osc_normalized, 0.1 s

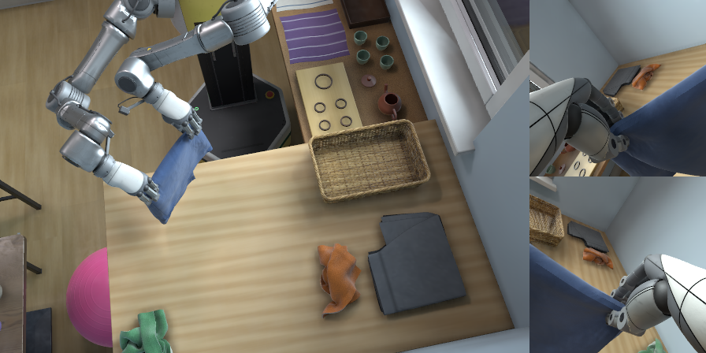R 701 -286 316, 11 16 -98, 61 77 20, 5, tips 17 39 135, 26 59 136, 7 62 136, -12 55 133. L 533 -155 316, 11 17 -98, -61 -77 -20, 6, tips 17 -40 133, 24 -62 135, 6 -62 135, -11 -59 132. Base. Camera 1219 -11 1534, -38 4 -92, 19 98 -4

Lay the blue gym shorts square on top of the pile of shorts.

[0.006, 0.000, -0.004, 0.000, 0.000, 0.000, 1.00, 0.000, 0.000, 0.000, 0.000, 0.000, 0.000, 0.000, 0.000, 0.000, 0.000, 0.000, 0.000, 0.006, 0.000, -0.003, 0.000, 0.000, 0.000, 1.00, 0.000, 0.000, 0.000, 0.000, 0.000, 0.000, 0.000, 0.000, 0.000, 0.000, 0.000, 0.000, 0.062, -0.004, 0.028]
